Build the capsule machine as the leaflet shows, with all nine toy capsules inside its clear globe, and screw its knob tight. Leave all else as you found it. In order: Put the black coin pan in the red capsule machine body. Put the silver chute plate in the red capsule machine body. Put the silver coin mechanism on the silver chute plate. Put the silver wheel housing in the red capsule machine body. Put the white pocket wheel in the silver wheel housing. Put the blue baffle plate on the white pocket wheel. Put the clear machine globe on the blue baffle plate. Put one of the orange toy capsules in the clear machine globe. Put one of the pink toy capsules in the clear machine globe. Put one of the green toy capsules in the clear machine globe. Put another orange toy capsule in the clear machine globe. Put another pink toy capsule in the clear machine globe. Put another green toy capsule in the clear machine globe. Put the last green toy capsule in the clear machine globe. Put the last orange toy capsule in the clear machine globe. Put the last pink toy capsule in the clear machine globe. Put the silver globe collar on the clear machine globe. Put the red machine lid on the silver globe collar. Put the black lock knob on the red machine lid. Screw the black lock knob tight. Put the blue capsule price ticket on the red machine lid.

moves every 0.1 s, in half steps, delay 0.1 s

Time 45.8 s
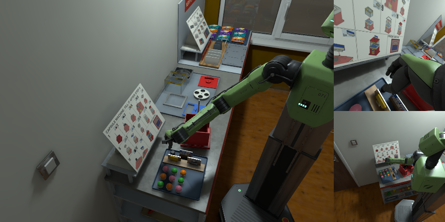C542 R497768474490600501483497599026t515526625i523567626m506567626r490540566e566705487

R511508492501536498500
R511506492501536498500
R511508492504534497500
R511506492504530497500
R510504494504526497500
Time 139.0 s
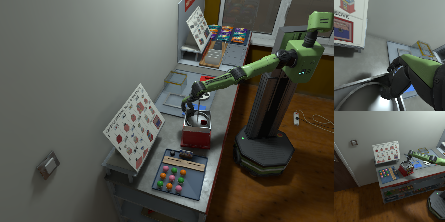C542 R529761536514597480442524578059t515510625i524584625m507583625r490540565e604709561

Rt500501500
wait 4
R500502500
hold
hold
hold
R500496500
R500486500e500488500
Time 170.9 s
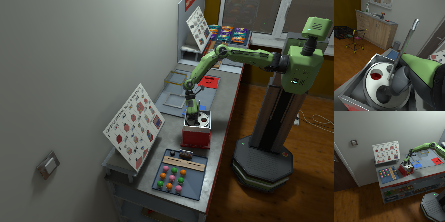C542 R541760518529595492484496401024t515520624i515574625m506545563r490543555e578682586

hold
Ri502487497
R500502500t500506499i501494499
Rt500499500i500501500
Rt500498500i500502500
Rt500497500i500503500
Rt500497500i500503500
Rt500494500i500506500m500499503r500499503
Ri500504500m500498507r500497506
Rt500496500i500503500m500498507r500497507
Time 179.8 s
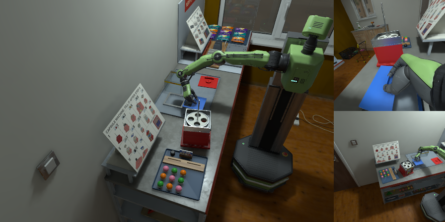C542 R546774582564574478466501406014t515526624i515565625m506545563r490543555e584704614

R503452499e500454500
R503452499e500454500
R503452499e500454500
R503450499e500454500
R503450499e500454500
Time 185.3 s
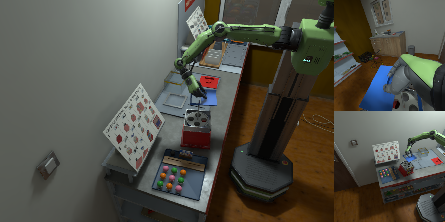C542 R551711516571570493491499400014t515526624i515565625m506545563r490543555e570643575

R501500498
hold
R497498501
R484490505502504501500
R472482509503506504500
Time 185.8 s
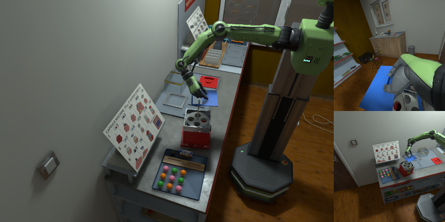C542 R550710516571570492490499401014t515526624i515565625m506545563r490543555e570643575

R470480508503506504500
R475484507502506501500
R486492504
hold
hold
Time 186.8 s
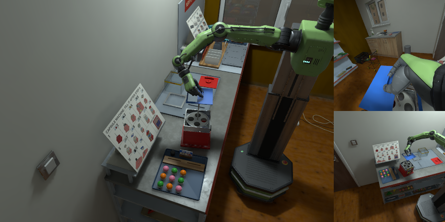C542 R544711517569571490485501401014t515526624i515565625m506545563r490543555e570647575

R500524500e500524500
hold
hold
hold
hold
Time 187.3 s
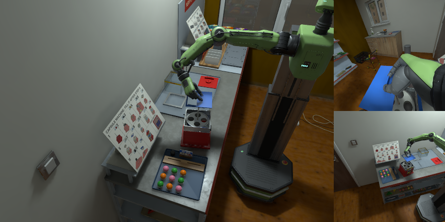C542 R544715517569571490485501401014t515526624i515565625m506545563r490543555e570650575

hold
R500502500
R501504503
R501504503
R499502497501500503500
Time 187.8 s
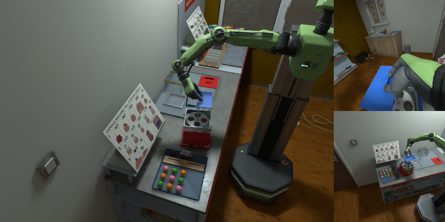C542 R544715518569571490485501401014t515526624i515565625m506545563r490543555e570651575

R500502496t502520494i503483495
R501500498500500500500
R501500503
R500500500
hold
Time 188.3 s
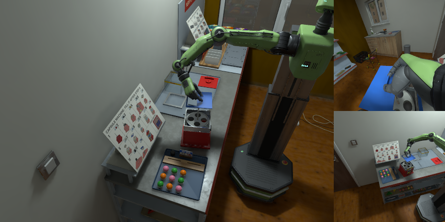C542 R544716518569572490485501401014t515527624i515566626m506545563r490543555e570650575

R503500499
R502500501
R501502498
hold
R502500501
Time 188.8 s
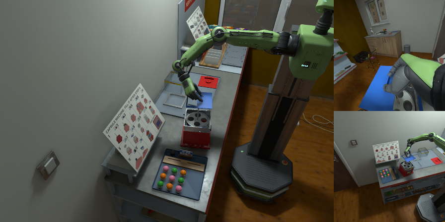C542 R544716517569572490485501401014t515527624i515566626m506545563r490543555e570651575

hold
R501500498
hold
R502500501
R501502503
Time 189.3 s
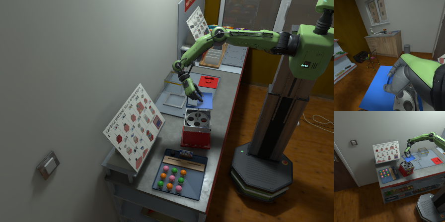C542 R544716517569572490485501401014t515527624i515566626m506545563r490543555e570651575

R500504500
R499504497501502503500
hold
hold
hold
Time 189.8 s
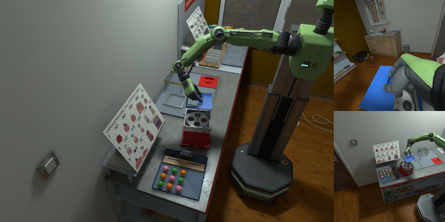C542 R544717517568573490484501401014t515527624i515566626m506545563r490543555e570650575

hold
R500502500
R499506502498502499500
R501510503498504499500
R501510503498504499500t503518495
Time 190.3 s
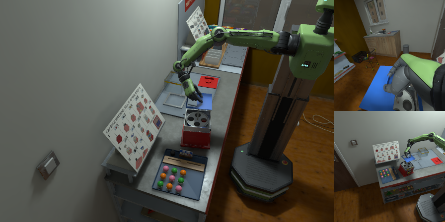C542 R544718518568573488482500402014t515527624i515566626m506545563r490543555e570651576

R501508503
R500504500
R499502497502500501500
R499502497
R502500501
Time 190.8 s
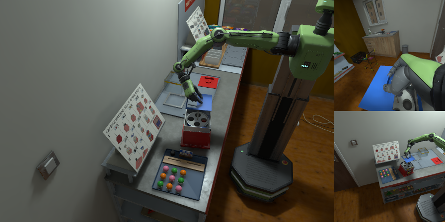C542 R544720517567573488482500402014t515527624i515566626m506545563r490543555e570652576

hold
R503500499
R503502499
R503502502
R502500501
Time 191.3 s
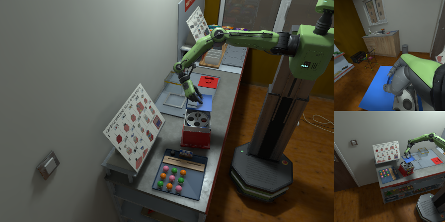C542 R544720518568573488482500402014t515527624i515566626m506545563r490543555e570652576

R501500498
R501502498499502502500
R500506500501502503500
R499506502
hold
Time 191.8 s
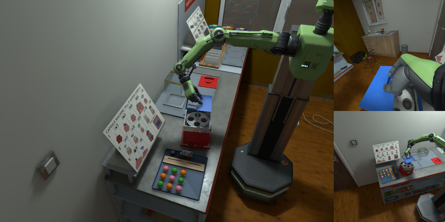C542 R544721517567573487481500402014t515527624i515566626m506545563r490543555e570653576

hold
hold
R502504501
R502516501e500518500
R502534501e500534500
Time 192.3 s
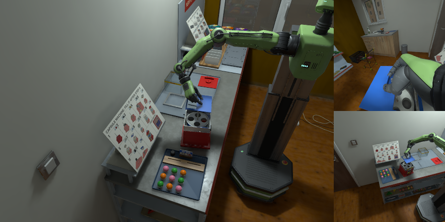C542 R544723518566574487481500402014t515527624i515566626m506545563r490543555e570654577

R500548500e500546500
R498556499e501548503
R498554499e501548503
R500548500e500546500
R500544500498498499500e500546500
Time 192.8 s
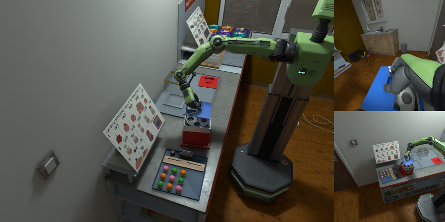C542 R544736518566574487480500402014t515527624i516566626m506545563r490543555e570666577

R498546499e500546500
R498548499e500546500
R498546499e500546500
R498542499e499544497
R498530499e499538497
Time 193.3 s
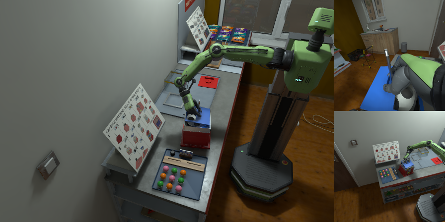C542 R544748517566574487481500402014t515527624i516566626m506545563r490543555e570679577

R500516500e499522497
hold
hold
hold
hold
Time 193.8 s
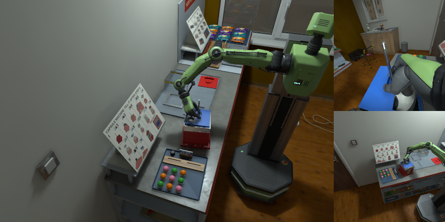C542 R544750517566574487481500402014t515527624i515566626m506545563r490543555e570681577

R500492500
R499484502499498497500
R500482500497498496500
R500488500
R500492500
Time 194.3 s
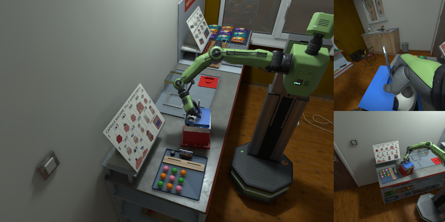C542 R544747517568572487482499402014t515527624i515566626m506545563r490543555e570681577

R500496500
hold
hold
hold
R502508501e500510500
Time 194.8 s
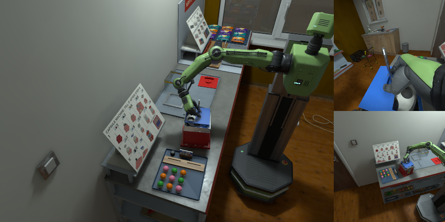C542 R544747517568572487482499402014t515527624i515566626m506545563r490543555e570681576

R502520501e500522500
R500526500e500528500
R500518500e500522500
Re500508500
R503498499500500500500
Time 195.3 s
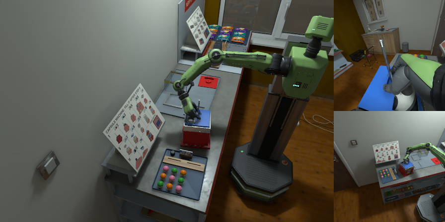C542 R544751518568572487482499402014t516527624i515566626m506545563r490543555e570685577

R503498499
hold
hold
R500502500
R502502501
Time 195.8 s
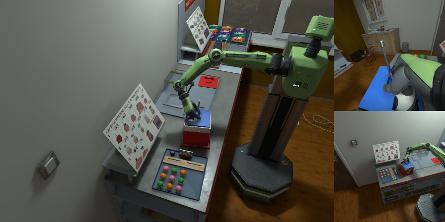C542 R544751517568572487482499402014t516527624i515566626m506545563r490543555e570685577

R502504501
R502504501
R502504501501498503500
R500502500
R500502500
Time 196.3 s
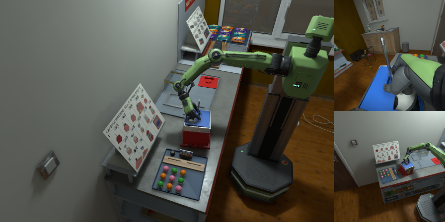C542 R544752518567573488483499402014t515527624i515566626m506545563r490543555e570685576

R500502500500502500500
R500502500499504497500
R500500500499504497500
R500500500
R500502500499498502500
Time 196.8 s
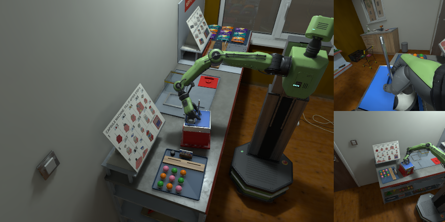C542 R544753518568572486480499402014t515527624i515566626m506545563r490543555e570686577

R500504500501498503500
R501506498
R501508498501500503500
R502508501
R500508500
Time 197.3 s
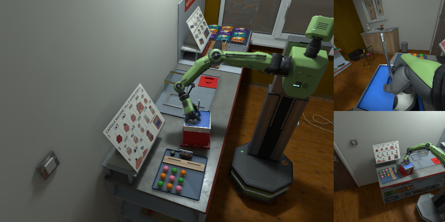C542 R544754518566574487481499402014t515527624i516566626m506545563r490543555e570686577

R500508500
R500506500501500503500
hold
hold
R500502500500502500500t501513497i502487496
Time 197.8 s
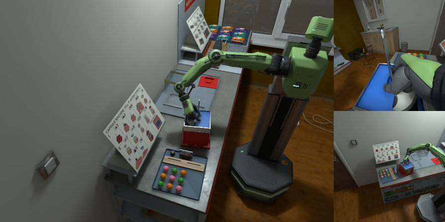C542 R544755517565574487482499402014t516527624i516566626m506545563r490543555e570686577

Rt500504499i500496499
Rt500499500i500501500
Rt500498500i500502500
Rt500497500i500503500
Rt500496500i500505500m500500501r500500501
Rt499490500i500510500m500499505r500498505
Rt498490500i499511499m500498507r500499505
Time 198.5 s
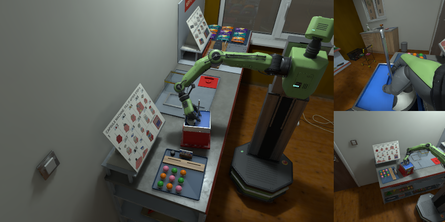C542 R544756518566574486481499402020t517522624i516570626m506545564r490543556e570687577

R503500499t498491500i499509499m500499507r500499505
Rt497494500i499503500m500500506r500499505
R502496501i500498500r500499505
R500478500498498495500i500496500
R493458501498496492500t498499500i500497500
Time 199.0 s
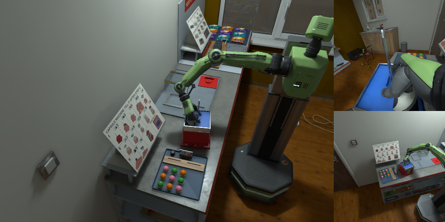C542 R544755518566574487481499402034t515512624i515578625m506543573r490540565e570686577

R477450503499498497500t500504500
R466454508502500505500t501505500
R462466511501502510500
R466478508502502513500
R479490504m500500501
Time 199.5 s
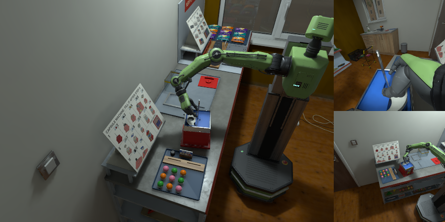C542 R537744519564576487481499402029t515516624i515576625m506543574r490540566e570682574

Rt500501500
R500500500
hold
Ri500501500
Rt500493502i500510500m499502506r500500502
Rt500475499i501529495m498513524r499502518
Rt500459491i504543487m497549539r497529544
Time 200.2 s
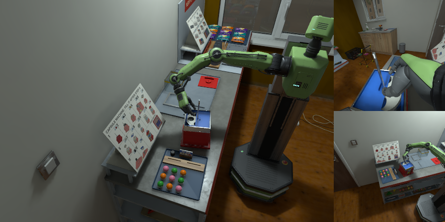C542 R535744520562577487481499402036t515512625i515583625m506544579r490540568e570682574

Rt499458483i506539484m498571529r496566543
Rt500471483i505524486m500566507r498580519
Rt500487490r501556497
Rm501518493
Rt501499498r501512493
